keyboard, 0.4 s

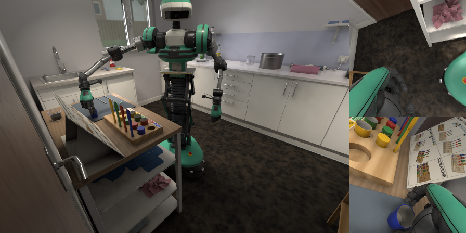R -572 436 965, -1 100 0, 42 0 -91, 57, tips 15 10 124, 23 83 126, 6 83 126, -10 40 66, -21 39 60. L 293 610 1109, 11 90 41, 23 -43 87, 12, tips 17 -28 107, 18 -67 108, 6 -43 74, -10 -40 66, -22 -39 59. Base. Camera 1347, -1 46 89, 100 3 0

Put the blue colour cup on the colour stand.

R> f3 x33 thumb 0 13 0 index 0 -11 0 middle 0 -11 0
